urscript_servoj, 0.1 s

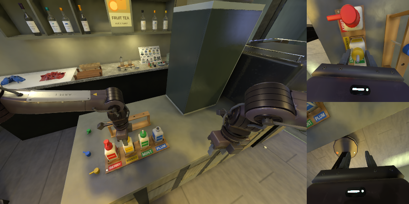R joints 142 66 -128 136 -84 21 -30, 341 -262 222, 0 0 -100, 9 -100 0, 44. L joints 111 37 -117 110 -71 11 81, 450 149 136, 0 0 -100, 99 17 0, 45. Torso joints 824. Base. Camera 142 -1 646, 78 0 -63, 0 -100 0
servoj([2.4731, 1.1602, -2.2283, 2.3789, -1.4665, 0.3597, -0.5321]) # right
rq_move(152) # right
servoj([1.9336, 0.6380, -2.0363, 1.9155, -1.2419, 0.1853, 1.4097]) # left
rq_move(151) # left
set_torso([0.824])
set_base([0.000, 0.000, 0.0000])

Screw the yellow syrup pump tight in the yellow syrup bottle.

servoj([1.9190, 0.6416, -2.0160, 1.9151, -1.2588, 0.1786, 1.8889]) # left
set_base([0.000, 0.000, -0.0002])
